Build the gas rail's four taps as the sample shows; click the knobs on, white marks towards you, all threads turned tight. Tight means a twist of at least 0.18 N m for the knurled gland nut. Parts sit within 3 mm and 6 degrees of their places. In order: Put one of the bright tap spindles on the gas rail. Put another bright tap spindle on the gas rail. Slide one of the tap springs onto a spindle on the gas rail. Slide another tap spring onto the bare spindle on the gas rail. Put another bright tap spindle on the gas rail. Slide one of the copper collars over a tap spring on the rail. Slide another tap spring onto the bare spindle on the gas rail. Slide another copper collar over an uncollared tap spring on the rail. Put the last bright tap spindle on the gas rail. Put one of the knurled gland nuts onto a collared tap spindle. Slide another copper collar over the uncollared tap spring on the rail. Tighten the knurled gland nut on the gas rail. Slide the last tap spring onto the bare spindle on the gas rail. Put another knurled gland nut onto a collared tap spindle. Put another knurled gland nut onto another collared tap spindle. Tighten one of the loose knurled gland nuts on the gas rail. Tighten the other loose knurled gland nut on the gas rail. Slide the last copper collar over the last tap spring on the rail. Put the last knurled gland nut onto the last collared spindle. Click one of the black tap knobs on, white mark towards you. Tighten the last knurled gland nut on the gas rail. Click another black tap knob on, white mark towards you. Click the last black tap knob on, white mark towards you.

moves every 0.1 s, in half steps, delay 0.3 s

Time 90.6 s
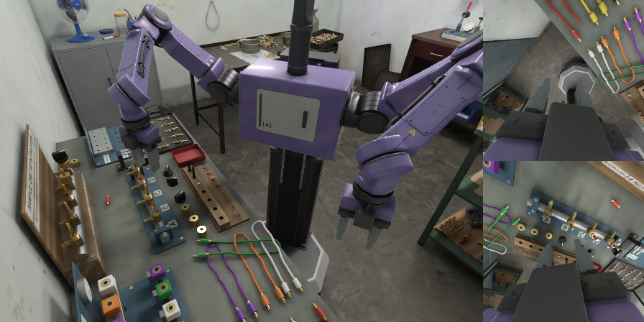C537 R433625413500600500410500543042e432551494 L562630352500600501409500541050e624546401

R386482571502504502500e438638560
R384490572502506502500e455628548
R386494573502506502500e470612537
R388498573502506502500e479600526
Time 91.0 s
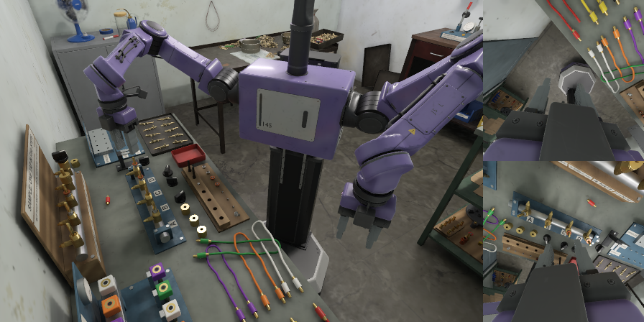C537 R415619425501600499411501545042e424564507 L562630352500600501409500542050e624547401

R388504573502506502500e488584521
R386512575e492572515
R386518575502506500500e495554512
R388522575e499540510
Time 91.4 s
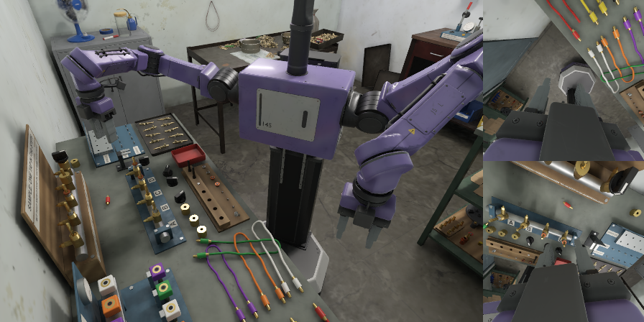C537 R396617437500600499412501548042e417584515 L562630352500600501409499541050e624546401

R388526573502506502500
R390532571502506502500
R392538569
R394548570502504502500
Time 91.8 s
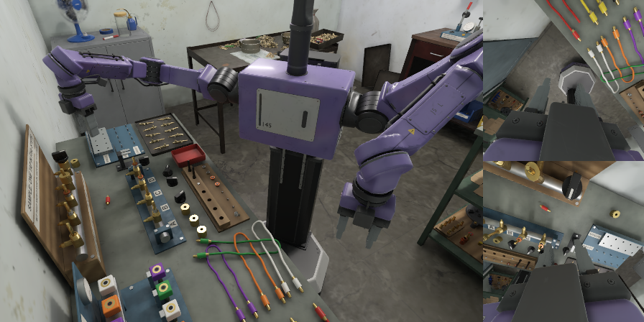C537 R377620449501600499413501550042e417595517 L562630352500600501409500541050e624546401

R397556568502504502500
R401564564500506502500
R405572561500506502500
R414586555
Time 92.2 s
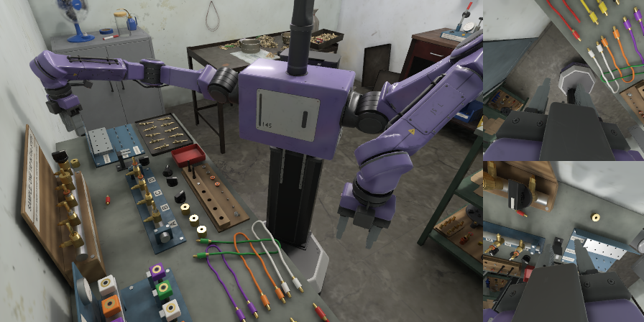C537 R359627461501600500415501552042e417596517 L562630352500600501409500542050e624547401

R423596548502504502500
R438606540502504504500
R451608531502506504500e490508459
R468592519500506504500e493518471
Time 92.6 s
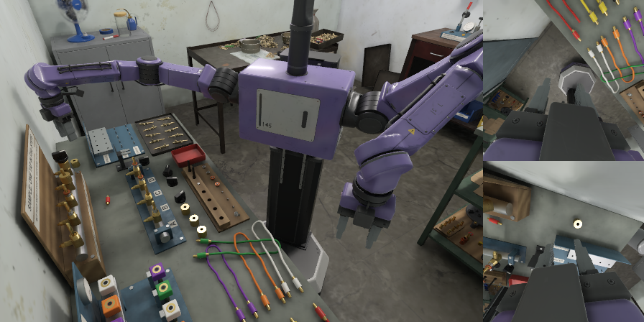C537 R344640471502600500416502555042e416594514 L562630352500600501409500542050e624547401

R481572510
R492544503
R496526502500502502500
hold
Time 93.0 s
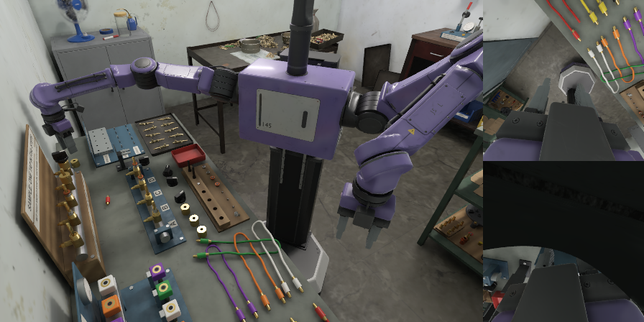C537 R336658476501600500418500557042e414594507 L562630352500600501409500541050e624546401

hold
hold
hold
hold
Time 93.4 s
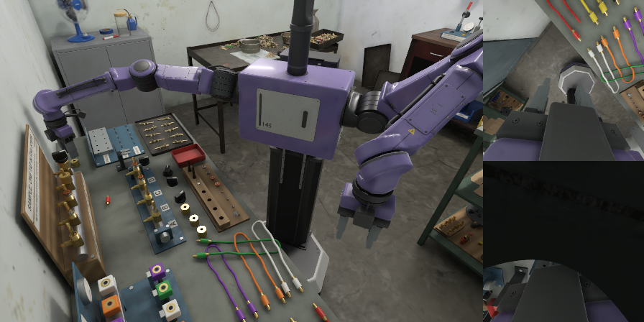C537 R336662476500600500419500558042e414595505 L562630352500600501409500542050e624546401

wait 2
R502518500
R502536500
R502550502
R500550500
R500540500
R502526500
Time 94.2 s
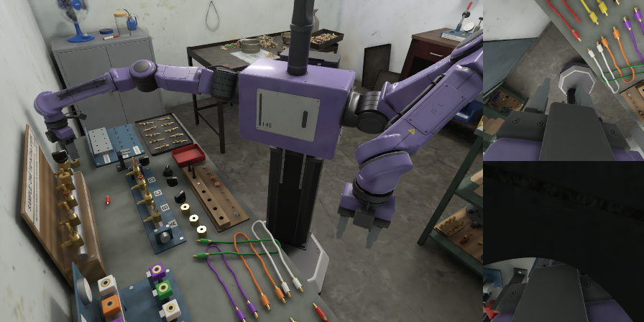C537 R336665476500600500419500558042e414596505 L562630352500600501409500542050e624546401

R502514500
hold
R500502500
hold
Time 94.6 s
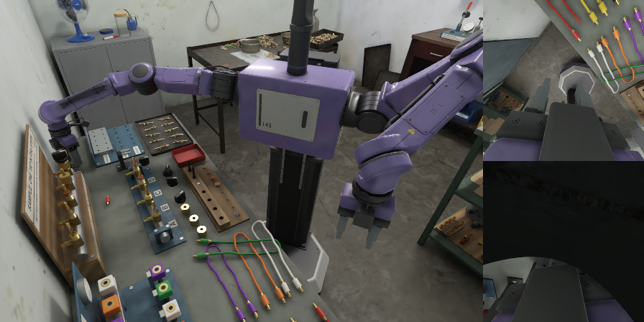C537 R336672477500600500419500558042e413597503 L562630352500600501409500542050e624546401

hold
R500498500500500500460
R500498500500500500460
R500498500500500500466
hold
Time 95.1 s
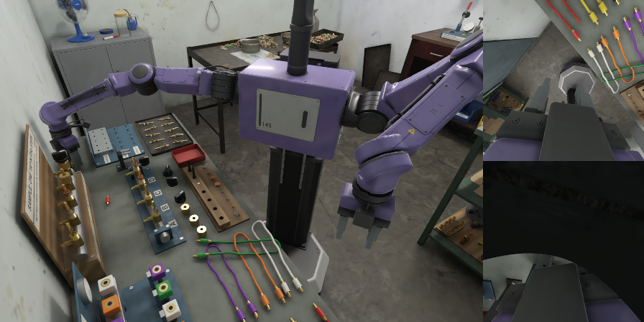C537 R336673476500600500419500558042e413598503 L562630352500600501409500541050e624546401

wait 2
R500486500
R502468500500498500500
R506436497500494500500
R515406491500490500500
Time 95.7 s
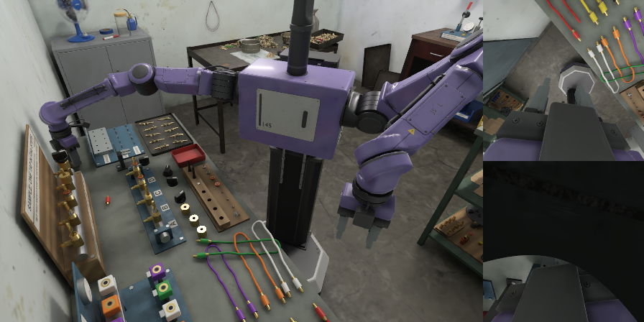C537 R336673476500600500419500558027e413598503 L562630352500600501409500542050e624546401

R532386481500488498500
R547382471500486498500
R562386460500484498500
R573394453500484500500
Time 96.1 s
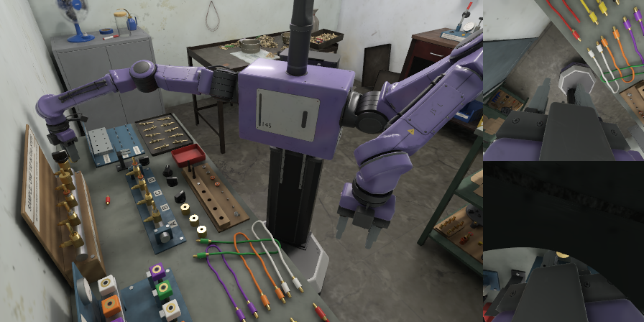C537 R336664476500600500417500556027e414595507 L562630352500600501409500542050e624546401

R582402448502484500500
R590410445502486500500
R595416439500486498500
R599424438500484498500
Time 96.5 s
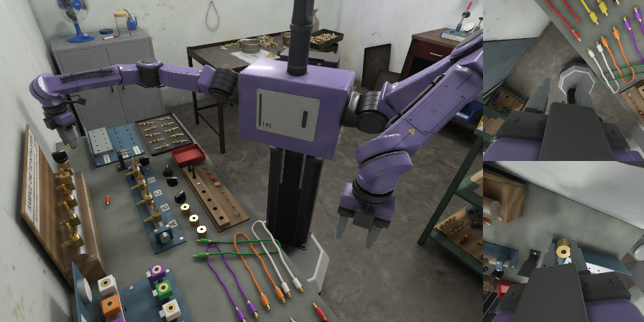C537 R346644470500600499413500549027e416597515 L562630352500600501409500541050e624546401

R603432434500484498500
R605438432500484498500
R610444431500484498500
R612448431500484498500
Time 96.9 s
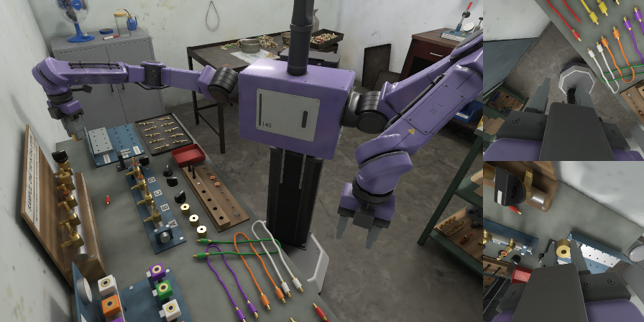C537 R361630460499600500409500541027e417599518 L562630352500600501409500541050e624546401

R614454429500484498500
R614460427500486498500
R616466428500486498500e497456470
R616472426500486498500
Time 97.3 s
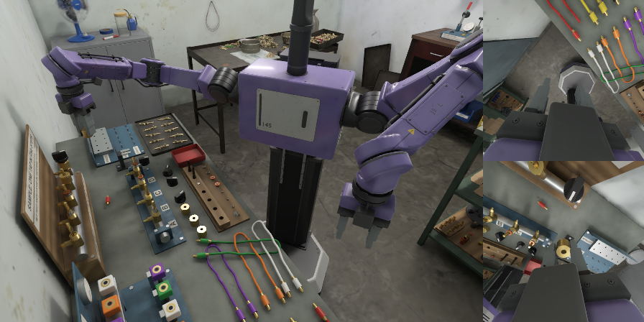C537 R379620448499600500405499532027e417595517 L562630352500600501409500541050e624546401

R618480426500484498500
R618486424500484498500
R620494424500484498500
R620504426500484498500
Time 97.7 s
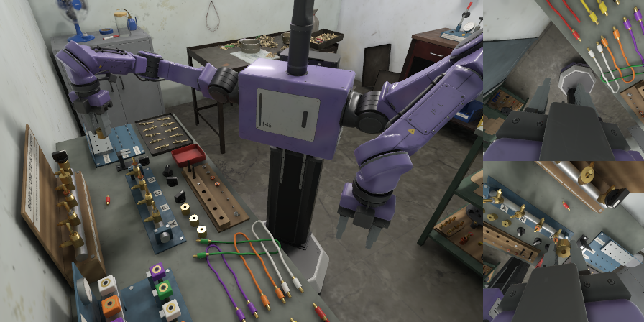C537 R398613436499600500403499524027e416588512 L562630352500600501409500542050e624546401

R618518426498484498500e506458438
R614534429498484496500e505472434
R603560436498484496500
R588580447500484498500
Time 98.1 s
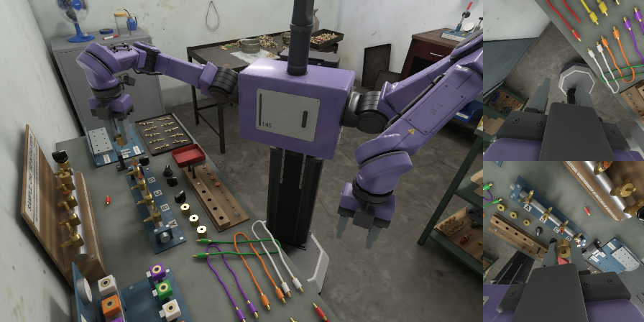C537 R417611423499600501401499515027e417578504 L562630352500600501409500541050e624546401

R560584462500484498500
R534572479498486498500
R517548492498490498500
hold
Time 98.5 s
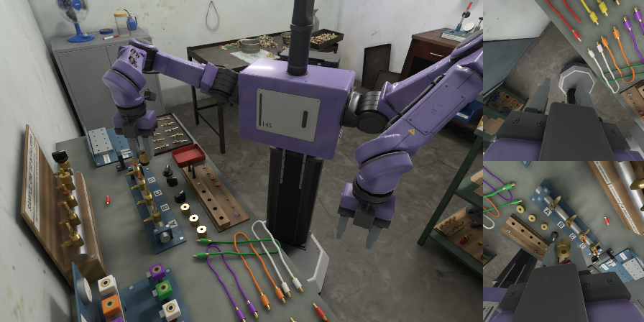C537 R435620412499600500400499506027e418574493 L562630352500600501409500541050e624546401

hold
hold
hold
R500500500
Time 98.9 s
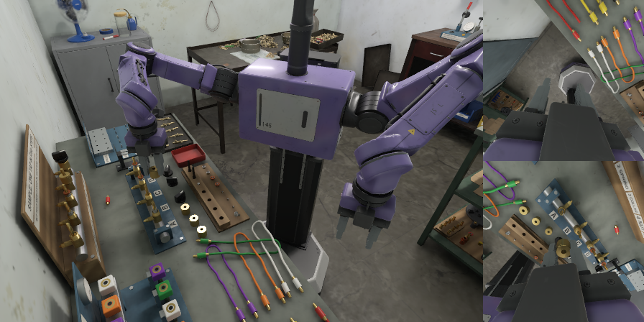C537 R439629409500600500400500499027e417575490 L562630352500600501409500542050e624546401

B497500500
B490500500
B484500500
B487500500
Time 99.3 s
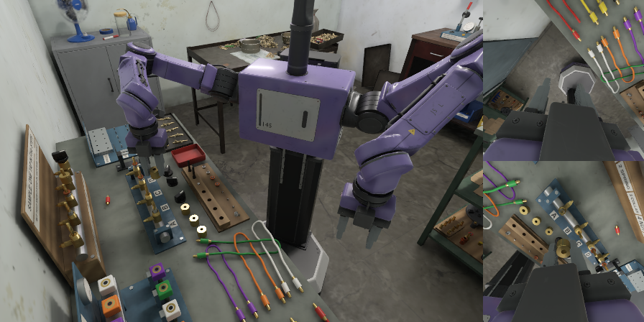C537 R439629409500600500400500499027e417576490 L562630352500600501409500541050e624546401

B495500496
B500500487
B500500473
L494502495 B499500459
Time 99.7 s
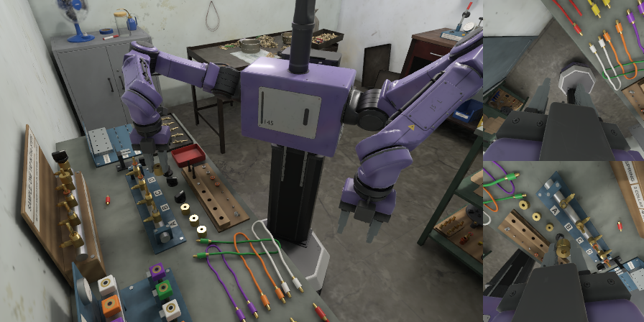C537 R442629414500600500400500499027e419576495 L564629357500600500409500542050e626546406

R499498508 L497496506 B499500448
B498500438
B498500431
R498500500 L498502498 B498500425
